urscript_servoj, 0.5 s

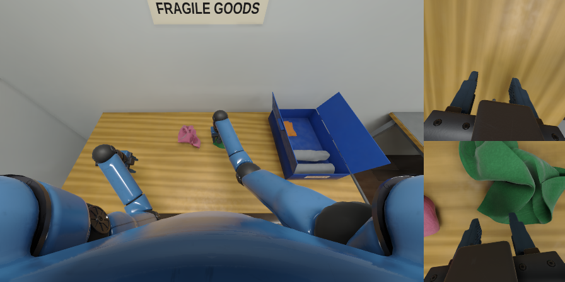R joints -19 30 66 0 -94 11, 592 -43 60, 3 0 -100, 14 -99 0, 48. L joints 37 1 116 6 -109 -125, 393 423 112, 18 0 -98, -98 0 -18, 54. Torso joints 718. Base. Head 0 58. Camera 99 0 830, 53 0 -85, 0 -100 0
servoj([-0.3294, 0.5243, 1.1500, -0.0078, -1.6446, 0.1909]) # right
rq_move(124) # right
servoj([0.6495, 0.0157, 2.0267, 0.1130, -1.8972, -2.1777]) # left
rq_move(108) # left
set_torso([0.718])
set_base([0.000, 0.000, 0.0000])
set_head([-0.0013, 1.0110])

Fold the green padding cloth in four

servoj([-0.3260, 0.5814, 1.0102, -0.0014, -1.5889, 0.1882]) # right
servoj([0.6496, 0.0162, 2.0258, 0.1132, -1.8973, -2.1778]) # left
set_base([0.000, 0.000, 0.0002])
